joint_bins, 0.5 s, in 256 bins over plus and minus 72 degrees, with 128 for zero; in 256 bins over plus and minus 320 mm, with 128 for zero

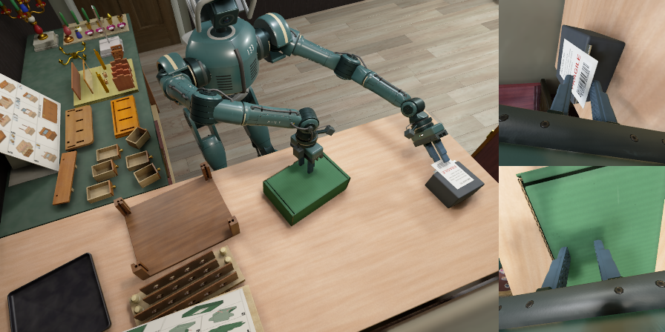R joints 111 4 -116 75 111 -70 -27, 521 16 94, 13 0 -99, 99 2 13, 36. L joints 68 38 -54 42 78 -29 -108, 770 421 85, 88 -9 -47, -46 6 -88, 26. Torso joints 319. Base. Camera 939 -449 968, -50 28 -82, 55 83 -5

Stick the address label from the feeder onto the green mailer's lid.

126 128 127 127 126 129 128 84 129 127 128 126 129 128 126 1 128 128 128 128
